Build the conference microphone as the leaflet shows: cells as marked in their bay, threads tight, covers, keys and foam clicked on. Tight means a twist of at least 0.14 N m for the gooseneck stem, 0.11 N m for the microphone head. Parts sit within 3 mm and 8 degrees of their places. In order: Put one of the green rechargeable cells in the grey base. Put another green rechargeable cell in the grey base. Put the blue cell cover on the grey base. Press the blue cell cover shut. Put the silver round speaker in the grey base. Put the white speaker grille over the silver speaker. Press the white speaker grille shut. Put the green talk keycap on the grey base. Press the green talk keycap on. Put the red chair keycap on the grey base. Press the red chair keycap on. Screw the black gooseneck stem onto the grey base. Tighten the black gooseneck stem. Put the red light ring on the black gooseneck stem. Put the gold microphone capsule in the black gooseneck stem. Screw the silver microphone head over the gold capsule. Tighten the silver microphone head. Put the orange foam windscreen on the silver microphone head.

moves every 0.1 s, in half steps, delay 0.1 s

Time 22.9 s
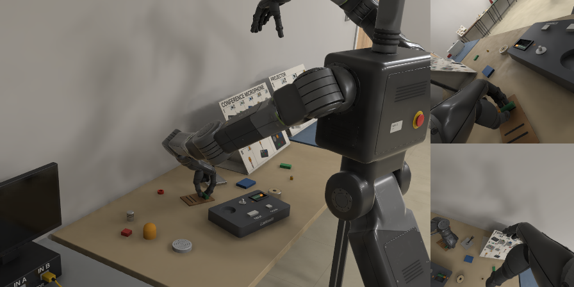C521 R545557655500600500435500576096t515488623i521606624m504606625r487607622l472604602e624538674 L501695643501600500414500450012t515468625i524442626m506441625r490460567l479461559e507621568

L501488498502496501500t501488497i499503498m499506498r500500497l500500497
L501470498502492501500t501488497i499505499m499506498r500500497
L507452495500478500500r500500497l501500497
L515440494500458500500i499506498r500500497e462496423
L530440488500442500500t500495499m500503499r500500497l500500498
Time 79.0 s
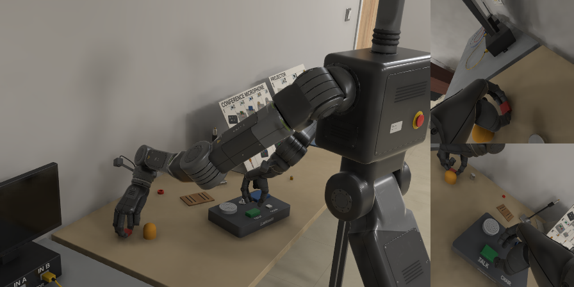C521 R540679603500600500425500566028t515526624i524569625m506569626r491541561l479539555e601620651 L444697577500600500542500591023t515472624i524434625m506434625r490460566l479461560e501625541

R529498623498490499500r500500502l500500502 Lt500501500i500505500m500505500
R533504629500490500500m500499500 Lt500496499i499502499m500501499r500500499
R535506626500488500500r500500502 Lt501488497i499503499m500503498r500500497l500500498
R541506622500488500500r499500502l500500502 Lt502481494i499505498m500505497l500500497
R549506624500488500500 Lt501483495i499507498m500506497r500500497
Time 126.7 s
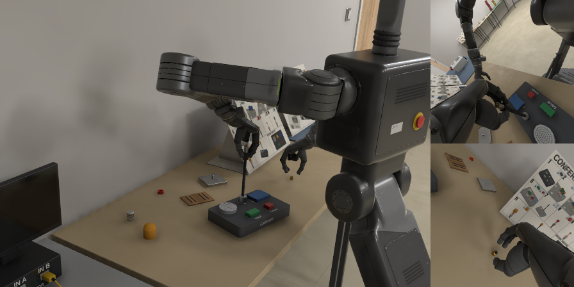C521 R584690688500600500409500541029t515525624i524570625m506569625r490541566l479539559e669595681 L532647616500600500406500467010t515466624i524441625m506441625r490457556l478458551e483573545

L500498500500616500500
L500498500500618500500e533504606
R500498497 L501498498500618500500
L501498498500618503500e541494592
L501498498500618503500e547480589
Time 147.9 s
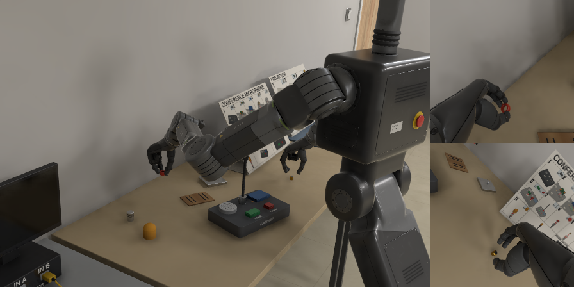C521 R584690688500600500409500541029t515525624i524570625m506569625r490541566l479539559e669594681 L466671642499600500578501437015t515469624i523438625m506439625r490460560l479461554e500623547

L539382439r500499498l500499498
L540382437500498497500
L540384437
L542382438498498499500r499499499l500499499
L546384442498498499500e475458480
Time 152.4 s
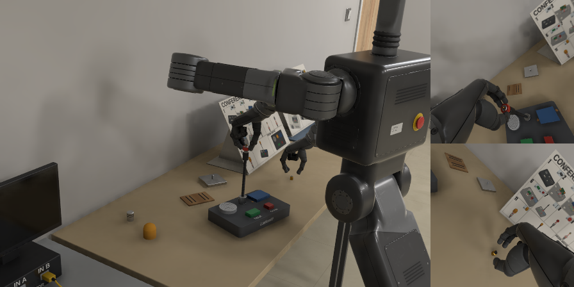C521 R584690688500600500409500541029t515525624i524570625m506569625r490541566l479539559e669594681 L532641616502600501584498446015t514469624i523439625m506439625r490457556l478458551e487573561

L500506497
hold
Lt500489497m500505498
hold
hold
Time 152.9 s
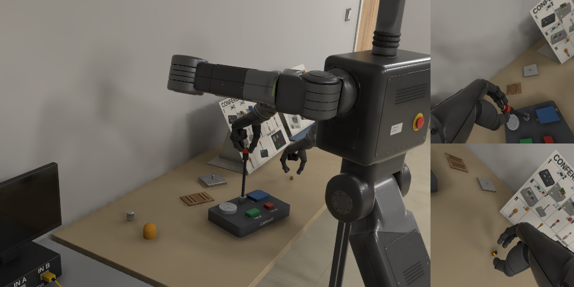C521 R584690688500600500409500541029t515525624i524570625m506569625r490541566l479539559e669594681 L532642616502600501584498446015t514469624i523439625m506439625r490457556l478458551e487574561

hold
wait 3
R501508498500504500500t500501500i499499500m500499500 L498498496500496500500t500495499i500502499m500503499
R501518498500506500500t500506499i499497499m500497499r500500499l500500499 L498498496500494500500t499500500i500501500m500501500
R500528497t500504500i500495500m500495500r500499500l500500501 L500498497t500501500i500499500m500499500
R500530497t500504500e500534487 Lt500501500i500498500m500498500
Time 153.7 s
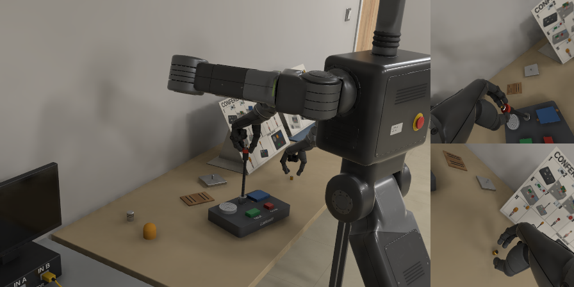C521 R584693688500600500410501543024t515528624i523568625m506567625r490541565l479539559e668597681 L532642616502600501585498448017t514471625i524438625m506439625r490457556l478458551e487574562

R500520497500498500500i500496500m500496500r500500501l500500501e504528488 Lt500501500i500497500m500497500
R501508498502496501500t500503500i500495500m500495500e506514492 L500496497t500502500i500497500m500497500
R500498500502496501500t500503500i500495500m500495500e501504498 L500480497t500508500i500492500m500491500r500501504l501502502
Rt500503500i500495500m500495500 L497460495t501508500i500492500m500491500l501503503
Rt499503500i500495500m500495500 L477450484i500494500r500503504l500501505
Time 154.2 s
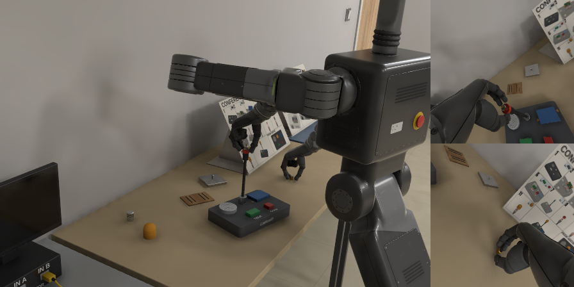C521 R584697688500600500409500542014t516532624i524561625m506560625r490540566l479539560e669601679 L532641616502600501585498448026t514475625i524433625m506433625r490458557l478459552e487573562

R500498497t499504500i500495500m500495500 L450454470502502501500t501500499i500499500m500499500r500501505l500500504
Rt500504500i500495500m500495500 L418476455t500501500i500498500m500498500r500501505l500500502
Rt500499500i500494500m500495500 L399502444500504500500r500500504l500500502e479500357
Rt501503499i499498499m500499499l500500499 L388520441500504500500e489508348
Rt501509497i499498498m500498498r500500498l500500498 L389528447500506500500l501500502e503516359
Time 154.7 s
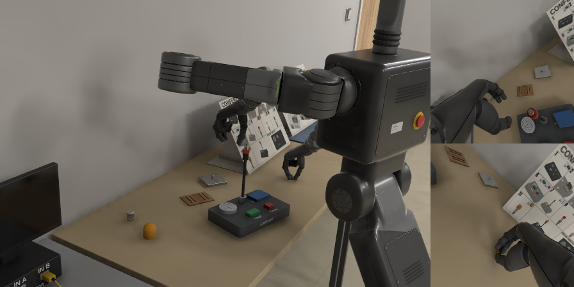C521 R584696688500600500409500542005t515534625i524554626m506554626r490540566l479539560e669601679 L517634609502600501585499447039t515480624i524427625m506426625r490460565l478461557e482568539

Rt501512497r500500497l501500497 L390538455r500500501e511520378
Rt501510497i499497498m500497498r500500497 L389548462499504502500e513522400
Rt500508498i499495499m499495498r500500497l501501497 L393556471500504503500l500500501e516520428
Rt500507498r500500497 L392562478500506503500
Rr500500497l500500498 L395568487
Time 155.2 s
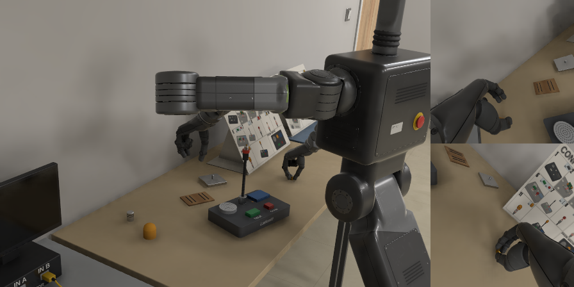C521 R584696688500600500409500542003t515536624i524555626m506554625r490540562l479540556e669601679 L486646597501600500582499443040t515481625i524426625m506426625r490460566l479461559e485574509

Ri499495498m500496498r500500497l500500498 L398574493500504500500
L403576499502504501500
Rt501507498m500498499r500501497l500501498 L404580505502504501500
L406584509502504501500e488520550
L410582510502504501500
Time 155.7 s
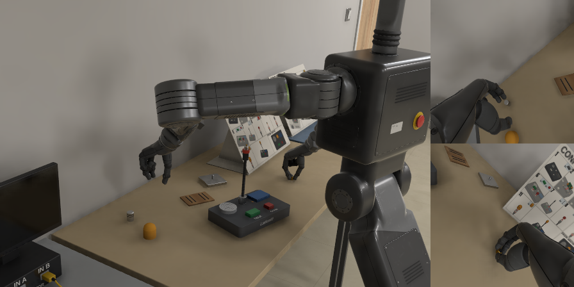C521 R584696688500600500409500542002t515536624i524555626m506553625r491540559l479540553e669601679 L463663596501600500580499440040t515481625i524426625m506426625r490460566l479461560e485578511

Rr499501499l500501499 L420578507500504503500
L434576506
L459564506502502501500
Rr500501499l500501499 L482546506
L499524504
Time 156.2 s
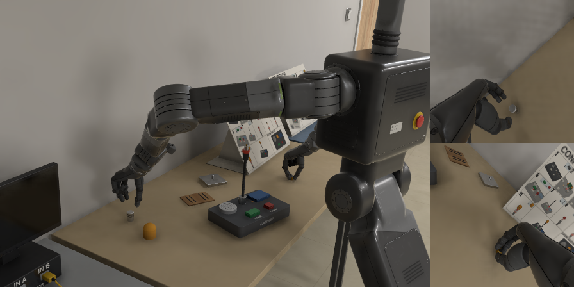C521 R584697688500600500409500542002t515536624i524555626m506553625r490542557l478542552e669601679 L443684597501600500577499437040t515481625i524426625m506426625r490460566l479461560e483587525

L503508503
hold
hold
L502498501
R500488497
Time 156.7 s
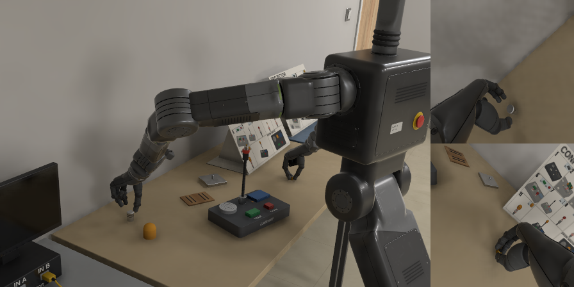C521 R584696688500600500409500542002t515536624i524555626m506553625r490542556l478542551e669601679 L443687598500600500578500437040t515481625i524426625m506426625r490460566l479461560e483588525

R499468494
R489444481500498500500
R474428459
R454420435500496500500
R443418421500496500500
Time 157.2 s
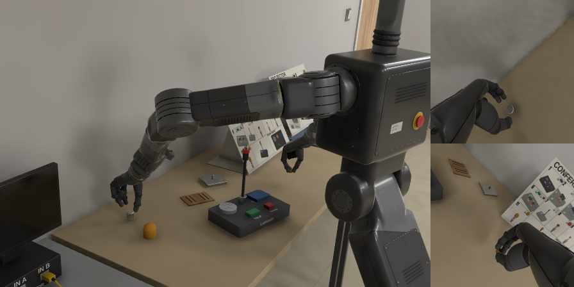C521 R580685683500600500409500541002t515536624i524555625m506553625r490542556l478542551e670597680 L443686598500600500578500437040t515481625i524426625m506426625r490460566l479461560e483588526

R438418414500496500500
R438420412500496500500
R439424410498496499500e430488513
R437422409500496500500e414486511
R437422409500496500500
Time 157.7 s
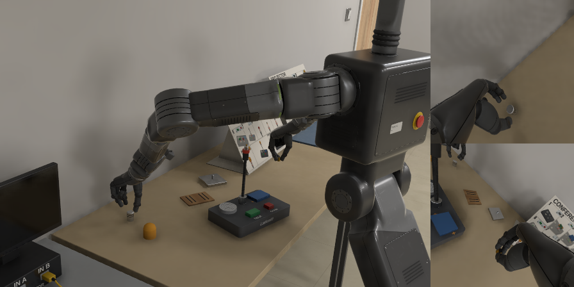C521 R562663659500600500407500537002t515536624i524555625m506553625r490542556l478542551e654593684 L443687598500600500578500437040t515481625i524426625m506426625r490460566l479461560e483588526

R439424410500494500500
R439424410
R439422410500496500500i498494498m500498499r500501500
R439422410500496500500
R437422409500496500500
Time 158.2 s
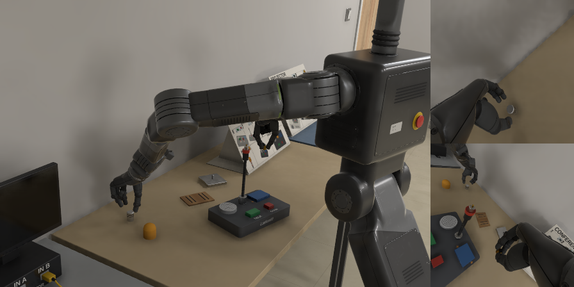C521 R546644636500600500406500534003t515536624i524555626m506553625r490543556l478542551e628589682 L443687598500600500578500437040t515481625i524426625m506426625r490460566l479461560e483588526

R438428412499496502500
R444436417499496502500
R454454430500496500500
R469482452
R484502475
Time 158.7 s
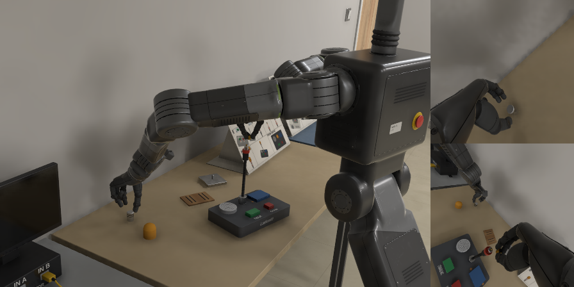C521 R533632618501600500405500531003t515536624i524555626m506553625r490543556l478542551e607583674 L443687598501600500578500437040t515481625i524426625m506426625r490460566l479461560e483588526

R498504490499500502500
R503500500
hold
hold
hold
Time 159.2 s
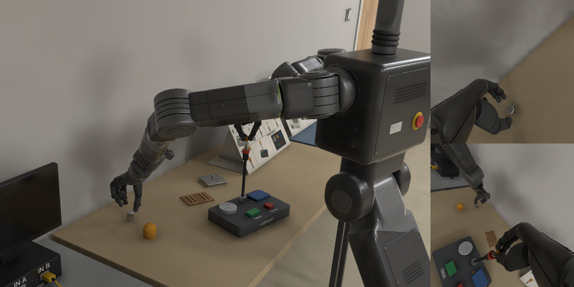C521 R532632616500600500405500531003t515536624i524555626m506553625r490543556l478542551e604583672 L443687598500600500578500437040t515481625i524426625m506426625r490460566l479461560e483588526

hold
hold
R504498501
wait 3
R506504499502500504500
R507510501501500508500
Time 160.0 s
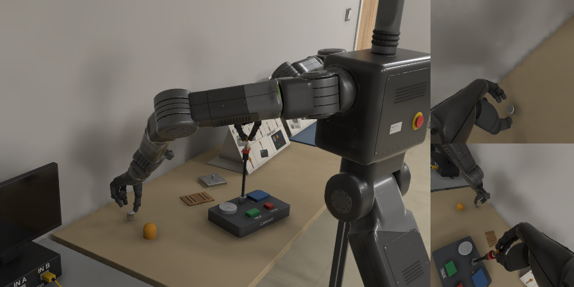C521 R532632616500600500405500531003t515536624i524555626m506553625r490543556l478542551e604583672 L443687598501600500578500437040t515481625i524426625m506426625r490460566l479461560e483588526

R508514499
R506512499500500503500
R503512500
R503510500m500499500
R503506500
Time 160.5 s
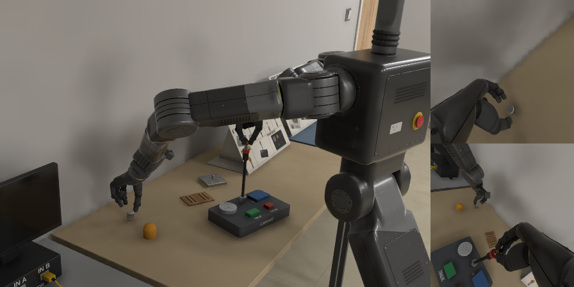C521 R532636616496600501405496531003t515536624i524555626m506553625r490543556l478542551e605586673 L443687598500600500578500437040t515481625i524426625m506426625r490460566l479461560e483588526

hold
hold
hold
R503498500500496500500t501504499i499497499 L506508502499504502500t500497499m500501500
R503498500500494500500t500499500i500499500m500499500 L507520503499508502500t501492499i500502500m500503500r500500499l500500499
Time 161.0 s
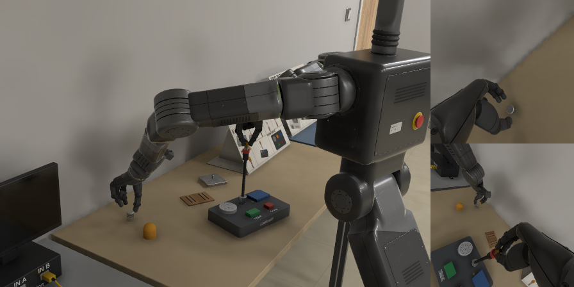C521 R532637616496600501405496530003t514536624i524555626m506554625r490543556l478542551e606586673 L443687598500600500578500437040t515481625i524426625m506426625r490460566l479461560e483588526

Ri500501500m500501500 L507532503t500495500i500504500m500505500r499500500l501500500
Rt500498500i500502500m500502500 L504536501t500497500i500504500m500505500r500500501
Rt500498500i500502500m500503500 L503524500500496500500t500497500i500504500m500505500r500500501l500500501
R503494500t500497500i500503500m500504500 L501508498500494500500t500497500i500504500m500505500
R504478501500498500500t500492500i500509499m500511500r500498503l501498502 Lt500497500i500504500m500505500
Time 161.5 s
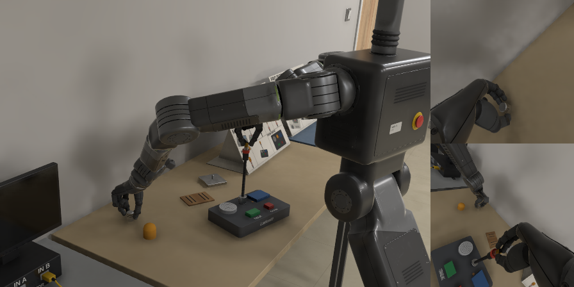C521 R532637616497600501404497528008t514534624i524558626m506556626r490543556l478542551e606586673 L444694599500600500576500435026t515473624i524431625m506433625r490460567l479461560e484593528

R513464506500494500500t501498500i500503499m500504500r500497504l500499502 Lt500497500i500504500m500505500
R542468524500484500500t501495500i500506500m500506500r500498506l500499504 L503496500t500497500i500504500m500505500
R575484544500474500500t501491500i500509500m500509500r500500504l500499503 Lt500496500i500504500m501505500
R599504562500466497500t500489500i500511500m500511500r500500503l501498504 Li500504500m501505500
R608520566498462496500t500493500r500500502l501498503 Lt500501500i500504500m500500499
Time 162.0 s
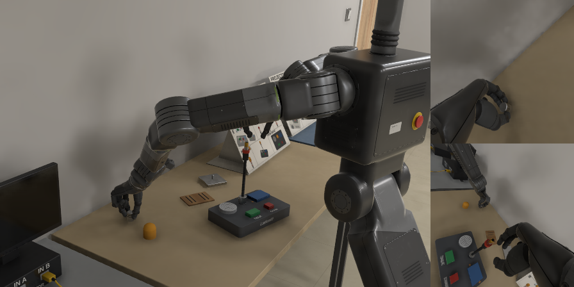C521 R545632624497600500401497512034t515522624i524571625m506571625r490541563l478540556e623582682 L444694599500600500577500436016t515470625i524438625m507440626r490460567l478461560e484593528

R610528568500460497500r500500502l501499503 Lt500495499i500501500m499502499r500500499l501500499
R608532563500460497500r500500502l500500502 Lt501487497i499503499m499505498r500500497l501500497
R599534559500462497500r500500502 Lt501483495i499505498m500507497
R588536553500466497500l500500501 Lt501489496i499505498m500506497r500500497l501500497
R564532538501474498500 Lt501488497i499507498m500508497r500500497
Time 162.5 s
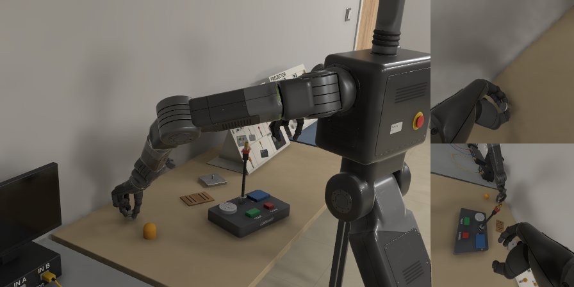C521 R568640638499600500402499482040t515519624i524574625m506574626r490540566l479539559e655581686 L444694598500600500577500436014t516468624i524438625m506440625r490460564l479461557e484593528

R540528524501482498500 Lr500500497l500500498
R520518511501490498500 Lt500488497m500507498r500500497l500500498
hold
Lr500499497l500499498
hold
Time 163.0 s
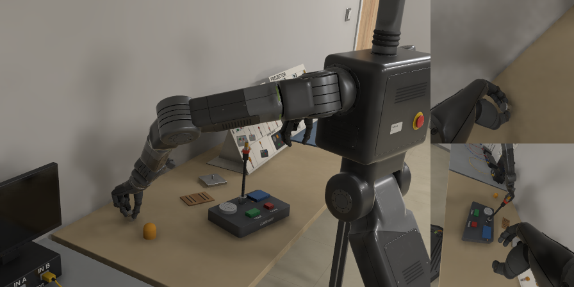C521 R575645643500600500404500471040t515519624i524574625m506574626r490540566l479539559e668580684 L444694599500600500577500436014t515469625i524439625m507441626r490460559l479460554e484593529

hold
Li499505498r500499498l500499498
hold
L504496501
Lr499499499l500499499
hold
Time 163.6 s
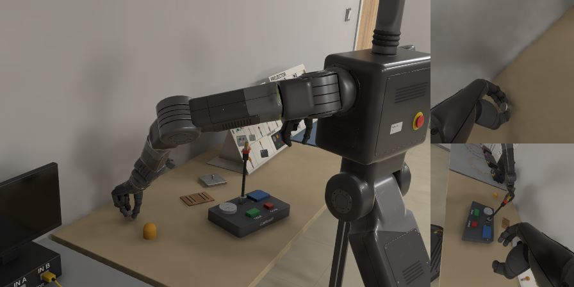C521 R575645643500600500404500471040t515519624i524574625m506574626r490540566l479539559e668580684 L444694599500600500577500436014t515469625i524439625m507441626r490459556l478459551e484593528

hold
L506478499
L512454502e494468485
L538430507500498500500e494458472
L567420513500496500500e496458466
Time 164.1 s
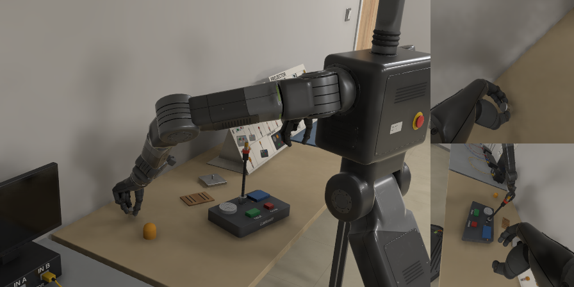C521 R575645643500600500404500471040t515519624i524574625m506574626r490540566l479539559e667580684 L445688599500600500577500436014t515469625i524439625m507441626r490458556l478458551e483588525

L593416518500496500500t501486496i499506499m499507497r500499500
L603416521500496500500t501485495i499507498m499508496
L612416523498496499500t501483495i499508498m499509496
L612418523498496499500t501483494
L612420523498496499500i498508497e496474512
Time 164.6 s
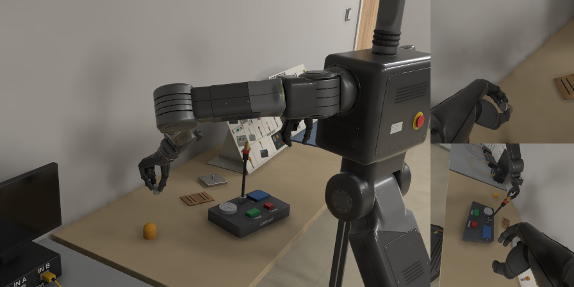C521 R576645643500600500404500471040t515519624i524574625m506574626r490540566l479539559e667580684 L466670603500600500579500439013t516468624i524439625m506441626r490457556l478458551e483582519

L613422522
L612422523500496500500
L614420524
L612420523498496499500e495472567
L613420522498496499500
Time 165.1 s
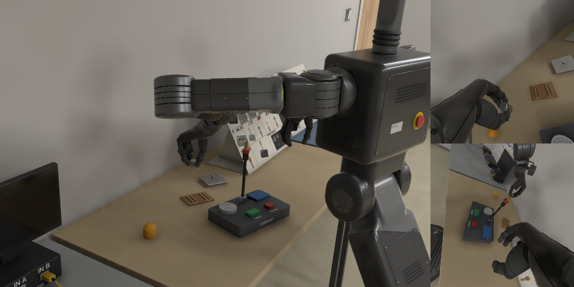C521 R576645643500600500404500471040t515519624i524574625m506574626r490540566l479539559e667580684 L497648609500600500581501442013t516468624i524438625m506441626r490457556l478458551e482576529

L615420523498496499500
R500498500 L615422523498496499500
L608430522498496499500e519464610
Re499494502 L599442520e526464608
L577468516498498499500
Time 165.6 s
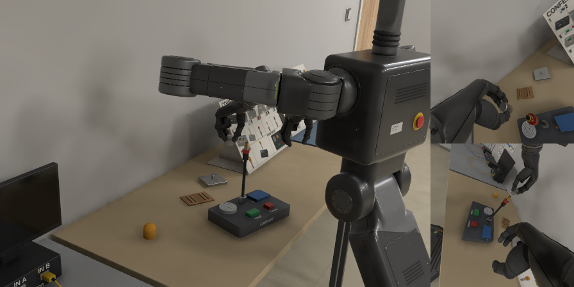C521 R575645643500600500404500471040t515519624i524574625m506574626r490540566l479539559e667581684 L521631614500600500583500445013t516468624i524438625m506441626r490457556l478458551e484570548

L551492510
L524506502
hold
L500498497
hold
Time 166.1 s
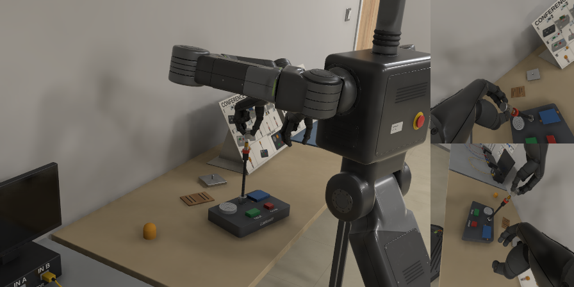C521 R575645643500600500404500471040t515519624i524574625m506574626r490540566l479539559e667580684 L533628617500600499584500446013t516468624i524438625m506441626r490457556l478458551e488568562

hold
R501498498
hold
L500500497
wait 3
L498506496503500503500t500484495
